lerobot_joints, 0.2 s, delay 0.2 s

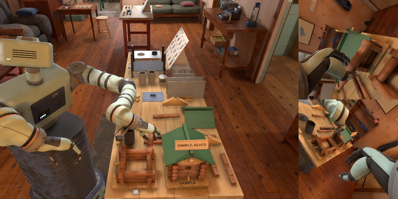R joints 109 87 -65 102 137 -83 24, 529 -233 331, 0 0 -100, 71 70 0, 32, tips 13 17 104, 17 62 105, 3 62 105. L joints 96 30 -58 80 91 -146 130, 644 91 190, 3 31 -95, -91 -39 -16, 20, tips 13 -23 104, 18 -55 105, 3 -55 105. Torso joints 151. Base. Camera 940 -458 836, -40 71 -58, 88 48 0
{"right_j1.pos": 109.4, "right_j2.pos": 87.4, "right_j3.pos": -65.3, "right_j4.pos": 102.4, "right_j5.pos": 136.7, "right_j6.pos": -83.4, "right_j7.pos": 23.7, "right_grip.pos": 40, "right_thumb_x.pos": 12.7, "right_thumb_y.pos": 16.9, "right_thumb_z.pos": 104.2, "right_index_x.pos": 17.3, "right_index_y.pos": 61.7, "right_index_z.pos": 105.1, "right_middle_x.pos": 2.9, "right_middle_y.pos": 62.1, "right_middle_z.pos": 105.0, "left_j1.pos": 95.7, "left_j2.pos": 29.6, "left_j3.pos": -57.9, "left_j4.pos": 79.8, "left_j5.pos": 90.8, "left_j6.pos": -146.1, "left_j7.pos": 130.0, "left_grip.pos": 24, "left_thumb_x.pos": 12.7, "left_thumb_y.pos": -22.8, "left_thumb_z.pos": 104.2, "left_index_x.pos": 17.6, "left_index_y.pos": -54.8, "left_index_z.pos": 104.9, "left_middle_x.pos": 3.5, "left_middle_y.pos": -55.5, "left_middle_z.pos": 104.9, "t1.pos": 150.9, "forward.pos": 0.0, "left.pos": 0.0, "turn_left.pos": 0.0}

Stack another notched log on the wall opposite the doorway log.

{"right_j1.pos": 109.4, "right_j2.pos": 87.3, "right_j3.pos": -65.2, "right_j4.pos": 102.5, "right_j5.pos": 136.7, "right_j6.pos": -83.3, "right_j7.pos": 23.8, "right_grip.pos": 40, "right_thumb_x.pos": 12.5, "right_thumb_y.pos": 17.0, "right_thumb_z.pos": 104.2, "right_index_x.pos": 17.2, "right_index_y.pos": 61.4, "right_index_z.pos": 105.1, "right_middle_x.pos": 2.9, "right_middle_y.pos": 61.7, "right_middle_z.pos": 105.0, "left_j1.pos": 93.5, "left_j2.pos": 18.7, "left_j3.pos": -62.7, "left_j4.pos": 64.6, "left_j5.pos": 80.9, "left_j6.pos": -137.6, "left_j7.pos": 131.1, "left_grip.pos": 6, "left_thumb_x.pos": 13.7, "left_thumb_y.pos": -37.5, "left_thumb_z.pos": 100.0, "left_index_x.pos": 17.2, "left_index_y.pos": -46.2, "left_index_z.pos": 102.2, "left_middle_x.pos": 3.6, "left_middle_y.pos": -50.7, "left_middle_z.pos": 103.2, "t1.pos": 150.8, "forward.pos": 0.0, "left.pos": -0.1, "turn_left.pos": 0.0}
